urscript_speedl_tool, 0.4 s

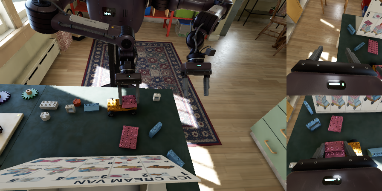R -11 492 435, 12 71 -70, -98 0 -18, 62. L 256 403 424, 10 71 -70, -99 0 -15, 77. Base. Camera 553, 7 72 69, 99 -10 0

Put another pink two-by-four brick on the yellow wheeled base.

speedl(in_tool([-0.006, 0.000, 0.005, 0.00, 0.00, 0.00]), a=5) # right
rq_move(134) # right
speedl(in_tool([0.000, 0.000, 0.000, 0.00, 0.00, 0.00]), a=5) # left
rq_move(77) # left
set_base([0.000, 0.000, 0.000])
